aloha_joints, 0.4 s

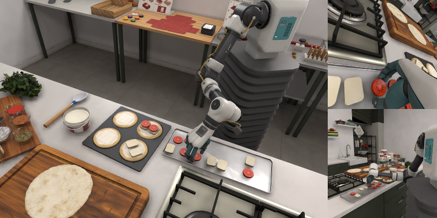R joints 8 30 90 -3 -83 65, 435 -507 19, 0 0 -100, 41 -91 0, 43, tips 15 17 125, 24 75 126, 6 75 125, -10 40 66, -21 39 60. Torso joints 449. Base. Camera 977 -815 758, -74 21 -64, 22 97 6
[0.142, 0.532, 1.577, -0.056, -1.445, 1.138, 0.45, 0.015, 0.017, 0.125, 0.024, 0.075, 0.126, 0.006, 0.075, 0.125, -0.010, 0.040, 0.066, -0.021, 0.039, 0.060, 0.449, 0.000, 0.000, 0.000]

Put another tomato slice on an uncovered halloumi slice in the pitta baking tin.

[0.142, 0.531, 1.575, -0.058, -1.444, 1.138, 0.23, 0.015, 0.023, 0.125, 0.024, 0.069, 0.125, 0.006, 0.068, 0.125, -0.010, 0.040, 0.066, -0.021, 0.040, 0.059, 0.449, 0.000, 0.000, 0.000]
